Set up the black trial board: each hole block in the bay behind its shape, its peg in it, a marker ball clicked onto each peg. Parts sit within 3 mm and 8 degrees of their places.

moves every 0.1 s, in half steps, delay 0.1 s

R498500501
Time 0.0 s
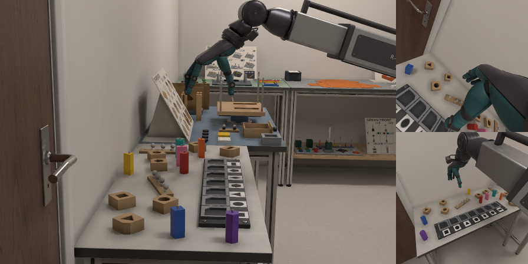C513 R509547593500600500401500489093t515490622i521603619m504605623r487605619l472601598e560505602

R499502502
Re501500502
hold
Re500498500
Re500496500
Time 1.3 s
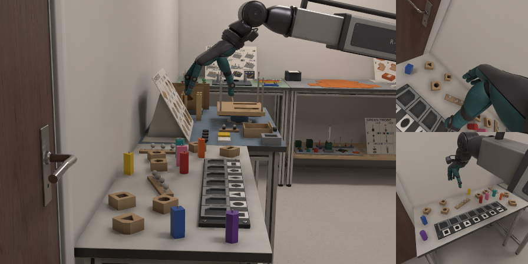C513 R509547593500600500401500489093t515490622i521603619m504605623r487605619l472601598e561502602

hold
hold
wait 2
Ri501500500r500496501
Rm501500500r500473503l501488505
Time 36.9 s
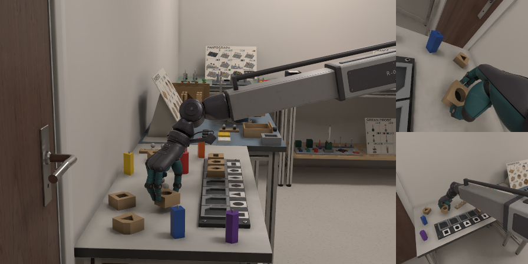C513 R485610579500600500423500437049t516513622i523577623m506577623r492529570l484530561e526557602

R583472512500560500500t500521496r500499496l500500498
R596490514500570500500r500499496l500501498
R598498514500572500500
R591500512500568500500r500500496l500501499
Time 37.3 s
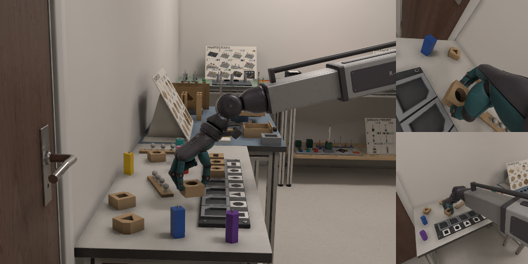C513 R506608582500600499401500483049t515513622i523577623m506577623r492528566l483531558e553553595

R568502511500552500500
R542506508502532499500
R520512502502516499500
R504516501
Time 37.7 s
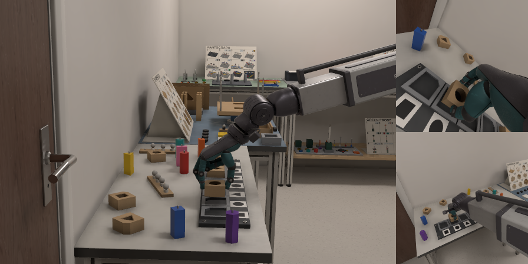C513 R514610583499600500400499505049t515513622i523577623m506577623r492528565l483531557e565554591

R500514500
hold
R499502502
hold
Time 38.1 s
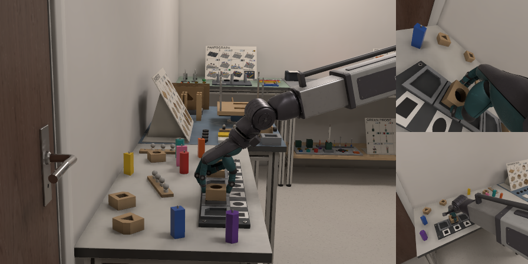C513 R514611583500600500400500505049t515513622i523577623m506577623r492528565l483531557e565555590

R498500501
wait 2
R499504504493500498500
R498508507487498498500
R498510507487498498500
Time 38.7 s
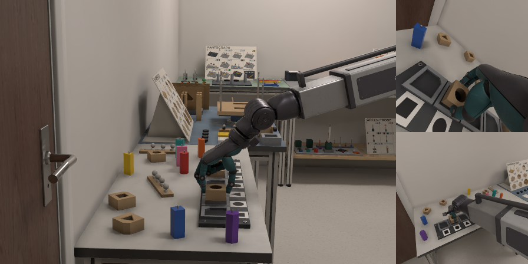C513 R514612583501600495400501504049t515513622i523577623m506577623r492528565l483531557e565556593

R499512504
R501512502
R499506504
R499504504502500499500
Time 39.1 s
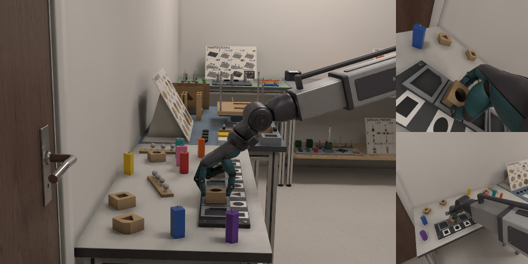C513 R514614584501600492400502504049t515513622i523577623m506577623r492528565l483531557e564558594

R498504501506500500500
R499506498510500499500
R499508496508500500500
R499508498506500500500
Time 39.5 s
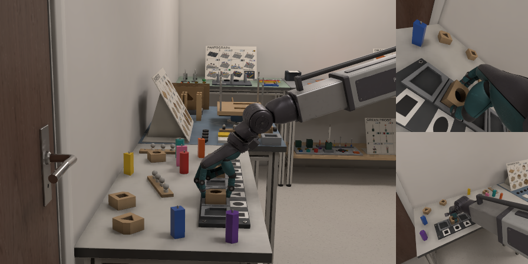C513 R514615583502600497400502504049t515513622i523577623m506577623r492528565l483531557e564558592

hold
hold
R498502501t501518496i500492499m499490497
Rt500508499i500497500m500496499r500500499
Rt500499500i500501500m500501500r500500499
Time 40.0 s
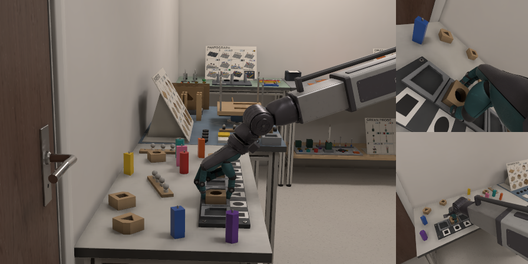C513 R514616583501600500400501504052t515512623i524579623m506578623r492528565l483531557e564559591

Rr499500500
R498500501t500499500i500501500r499500500
R498496501t500499500m500501500r500500499
R499482502t500498500i500502500m500502500r501500500
R498462501500502500500t500498500m500503500
R494430487500506500500t500495500i500506500m500506500r500500503l500500502
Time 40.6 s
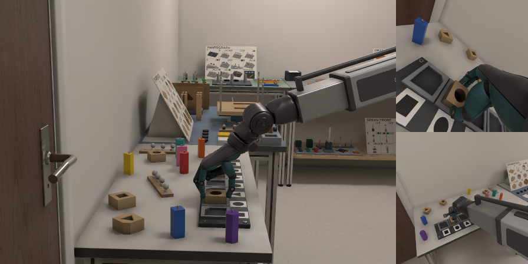C513 R514613583501600499400501504055t515510623i524580623m506580623r493528565l483531557e564555591

R489402470500514500500t500494500i500509500m500509500r499501506l499501505
R481400445500526500500i500508500l500500506
R472414423500538500500t500499500r499502508l500501509
R468444409500544500500r499502507l500501508
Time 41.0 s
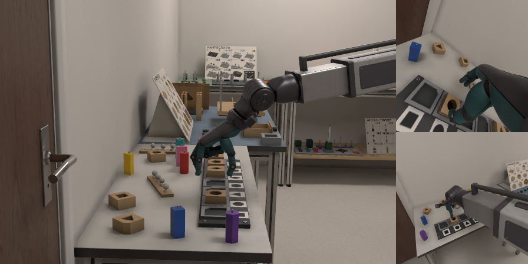C513 R511593574501600499402501519069t515504623i524589623m506589623r492529571l482531563e561538577

R467474406500546500500l500500505
R466492404502546499500t500501499r500501502l500501504
R467500406502546499500
R469502413501542502500
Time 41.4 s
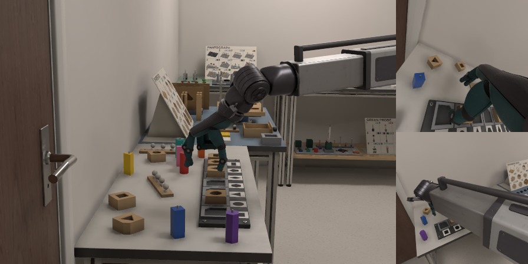C513 R504587554501600500415501552069t515506622i524589623m506589623r491531578l482532569e550536550

R475502426501536502500
R483510453500524500500
R491520478500512500500
R496524493
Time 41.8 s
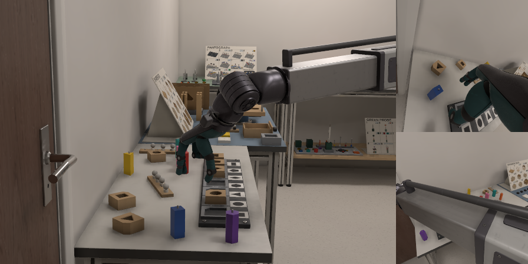C513 R500589540500600500429500571069t515506622i524589623m506589623r492531578l482532570e543538535

R498520499
R499512502
hold
hold
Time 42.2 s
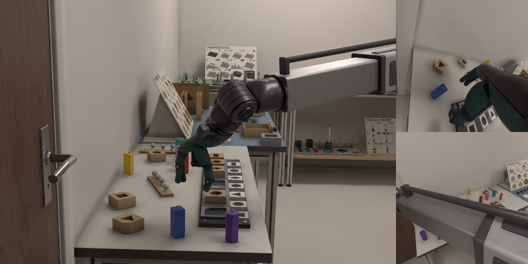C513 R499593539500600500430500571069t515506622i524589623m506589623r492531578l482532570e543541535

hold
hold
hold
R499498502
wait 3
B503498498
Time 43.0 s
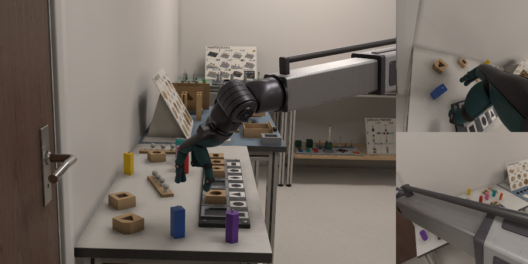C513 R499592539500600500430500571069t515506622i524589623m506589623r492531578l482532570e543540535

B511491493
B522482487
B532474481
B539468476
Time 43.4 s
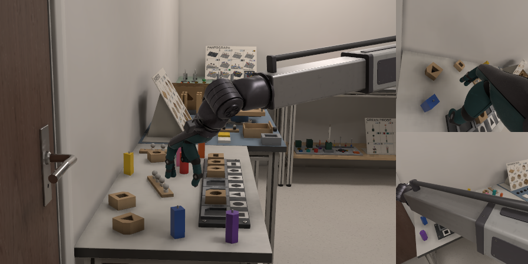C513 R484593557500600500433499574069t515506622i524589623m506589623r492531578l482532570e530541547

B543464474
B544463473
B541465475
B535470478
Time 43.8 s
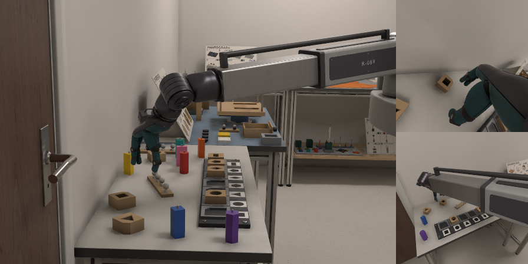C513 R462593583500600500438500579069t515506622i524589623m506589623r492531578l482532570e505540574

B527478483
B517487490
hold
hold
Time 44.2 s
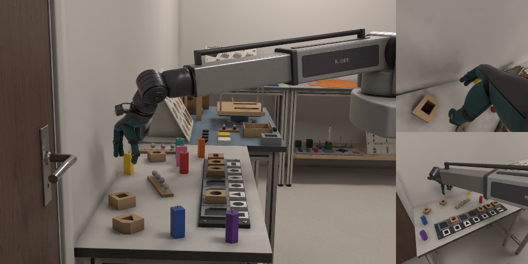C513 R453593597500600500441500581069t515506622i524589623m506589623r492531578l482532570e496540585

hold
hold
hold
hold
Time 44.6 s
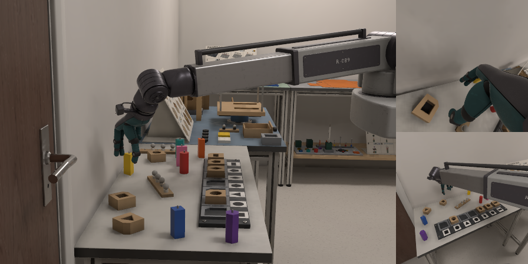C513 R453593596500600500441500581069t515506622i524589623m506589623r492531578l482532570e496540585

hold
R497500488
R493504472
R489514459
R488528452500502500500
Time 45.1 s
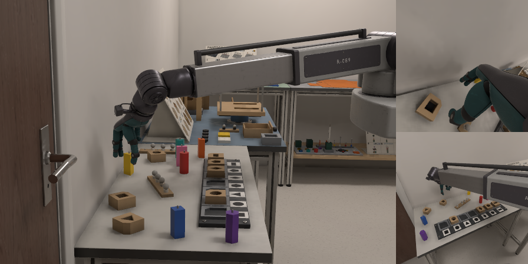C513 R452594590500600501441499581069t515506622i524589623m506589623r492531578l482532570e494542580

R492542464
R497550484
R499540498
R498524501
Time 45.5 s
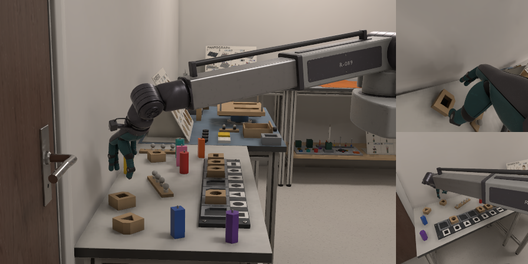C513 R451602585500600501442499581069t515506622i524589623m506589623r492531578l482532570e493550575

R499512503
R499506503
hold
hold
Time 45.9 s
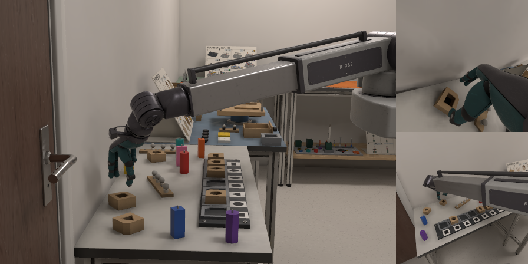C513 R451605585500600501442499581069t515506622i524589623m506589623r492531578l482532570e493552575

hold
R500516500
R502534499
R500544500
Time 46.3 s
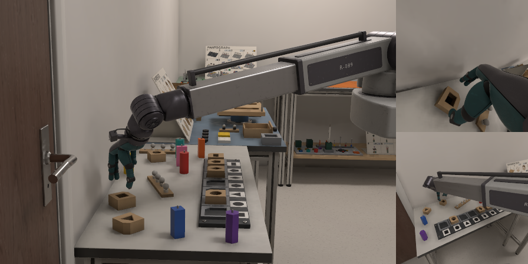C513 R451609585500600501442499581069t515506622i524589623m506589623r492531578l482532570e493555575

R500548500m500499499
R499538503t500504500i500497500m500495499
R499526503m500495500
R501514502i500495500m500495500
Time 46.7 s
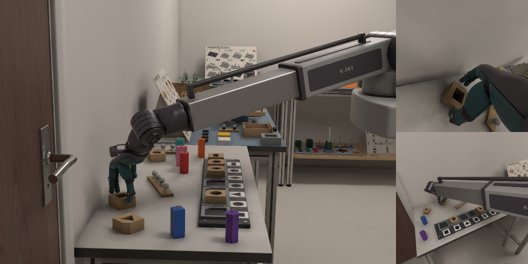C513 R451618585500600501442499581062t515509622i524587623m506585623r492531578l482532570e492562575

R500506500t500503500i500495500m500495500
Ri500494500m500495500
Rt500503500i500495500m500495500
Rt500503500i500495500m500495500
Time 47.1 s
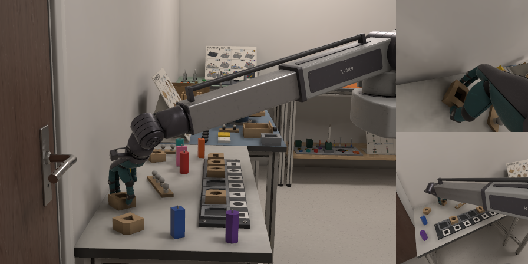C513 R451618585500600501442499581053t515512622i524580623m506579623r492531578l482532570e492563575

Rt500504500i500495500m500495500
Rt500499500i500495500m500501500
R499500503t500504500i500498500m500498500
Rt500512499i499495500m500494499r500499496l501499498
Rt501520497i499492500m500490498l501499496
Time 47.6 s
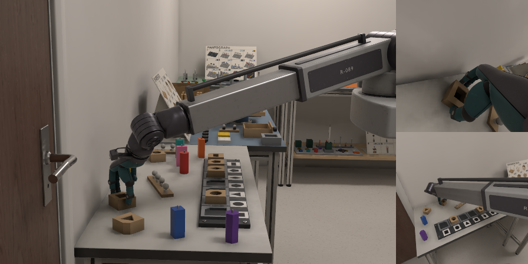C513 R451618585500600501442499581051t515512622i524578623m506578623r492531578l482532570e492563575

Rt501520496i499491499r500499496l502499496
Rt501521496i499489499m500489498r500499496l502499496
Rr500499496l501500496
Rr500499496l501499496
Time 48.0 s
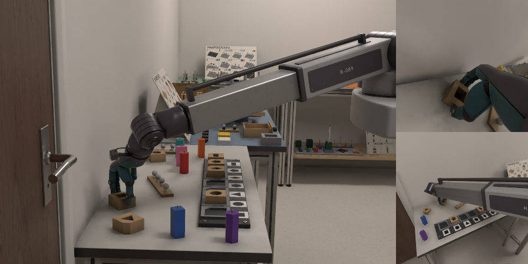C513 R451618585500600501442499581049t515514622i523577623m507578623r492530572l483531563e492563575

R503490501m499489497r500499496l501499496
R506470499497498499500r500499496l501500496
R525446492498488501500
R556428482500476500500r500499496
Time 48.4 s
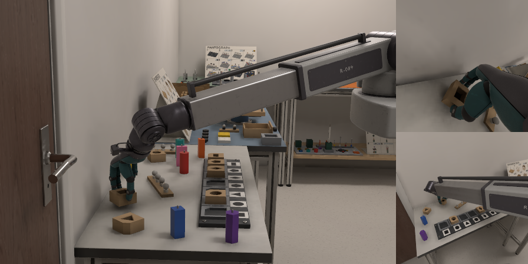C513 R454612584500600500439500579049t515514622i523577623m506577623r492529569l484530559e496557575

R588434471500464500500r500500496l500500498
R612460464500454500500
R623484461500448500500
R625496460499448498500r500500497
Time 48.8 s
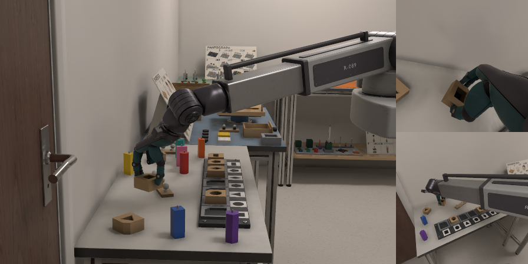C513 R476602576499600500416499555049t515513622i523577623m506577623r492529566l484530557e523548576

R625500460499448498500
R625502460499446498500
R615504463499450498500
R595506468499458498500
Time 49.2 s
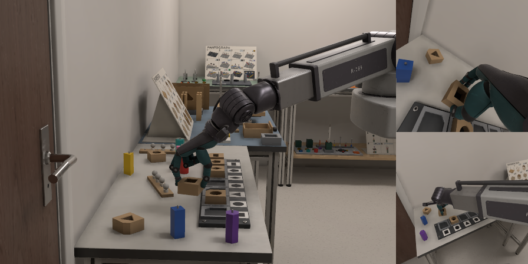C513 R503602568499600500402499519049t515513622i523577623m506577623r492528565l483530556e552548580

R569518478499470498500
R535532490499484498500
R512536497
R500530500
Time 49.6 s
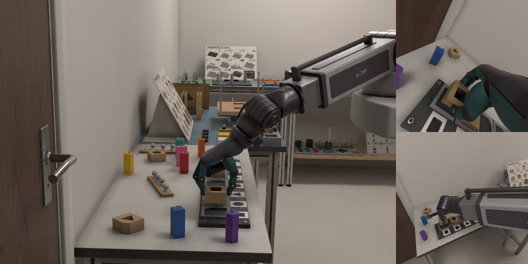C513 R513609564500600500400500504049t515513622i523577623m506577623r492528565l483530556e560552581

R498518501
R499510503
R499504503
hold
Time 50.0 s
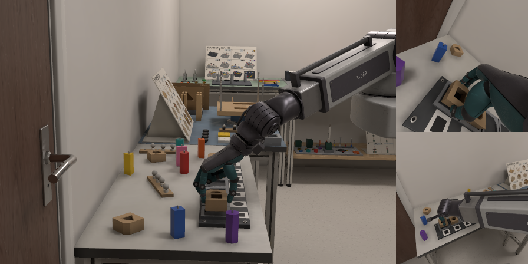C513 R513611564500600500400500504049t515513622i523577623m506577623r492528565l483530556e560554581

hold
hold
hold
R496500502
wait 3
R499502503496500500500
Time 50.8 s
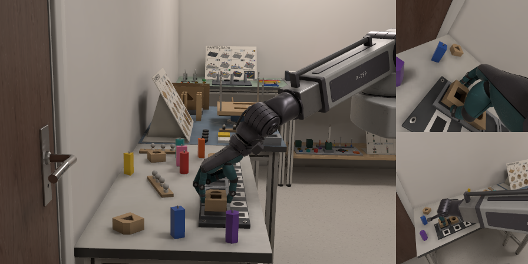C513 R513611564500600500400500504049t515513622i523577623m506577623r492528565l483530556e560554581

R497506504491498500500
R497510504489498501500
R499510503491500500500
R499510503
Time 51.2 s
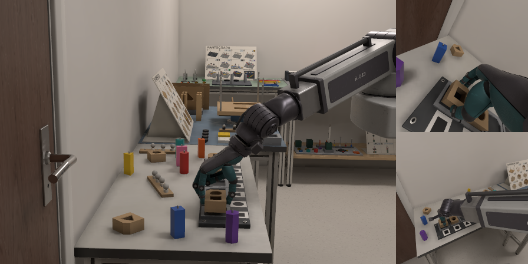C513 R513613564500600494400500503049t515513622i523577623m506577623r492528565l483530556e560556584

R499508503
R498504505
R499504503504500500500
R498504501509500500500
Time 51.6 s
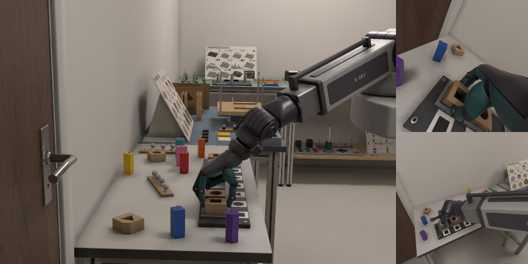C513 R513614564500600495400500504049t515513622i523577623m506577623r492528565l483530556e560557584

R498506496509500500500
R498508496507500501500
R497506499504500500500
hold
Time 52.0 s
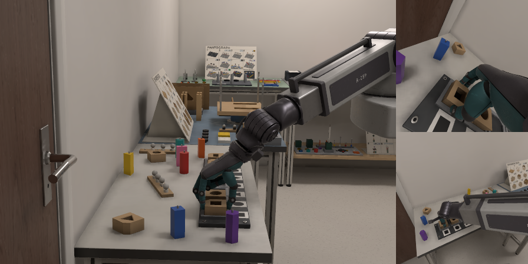C513 R513615564499600500400499504049t515513622i523577623m506577623r492528565l483530556e560558581

hold
Rt500512498i500494499m500494499r500500499
R499500503t500501500i500499500m500499500r500500499
Rt500499500i500501500m500501500r499500500
Rr499500500
Rt500499500i500501500m500501500r500500499
R498496501t500499500r500500499
